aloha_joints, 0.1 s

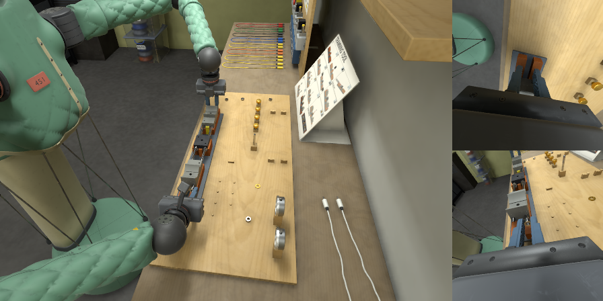R joints 69 69 -88 111 -32 44 -87, 666 -230 74, -1 92 -38, 100 1 0, 14. L joints 94 55 -106 122 85 -78 -22, 643 227 65, 0 0 -100, 100 2 0, 23. Torso joints 678. Base. Camera 866 -743 720, -13 73 -67, 99 15 -3
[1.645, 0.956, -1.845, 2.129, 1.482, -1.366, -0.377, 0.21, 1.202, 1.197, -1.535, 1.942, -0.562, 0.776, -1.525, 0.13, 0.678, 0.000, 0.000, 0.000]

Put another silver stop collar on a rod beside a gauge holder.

[1.644, 0.956, -1.845, 2.129, 1.481, -1.366, -0.377, 0.21, 1.133, 1.185, -1.497, 1.925, -0.469, 0.774, -1.629, 0.05, 0.678, 0.000, 0.000, 0.000]
